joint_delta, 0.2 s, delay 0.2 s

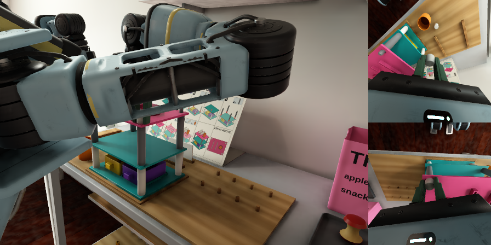R joints 133 46 -84 131 -69 96 -107, 348 -168 240, -1 0 -100, -25 97 0, 21. L joints 124 51 -71 124 100 -94 29, 423 178 269, 18 -19 -97, 72 69 0, 21. Torso joints 402. Base. Camera -61 -621 417, 76 58 -29, 62 -78 5

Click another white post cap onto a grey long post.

R503498503496510503499491 L528304443329427508639491 T501 B500500500
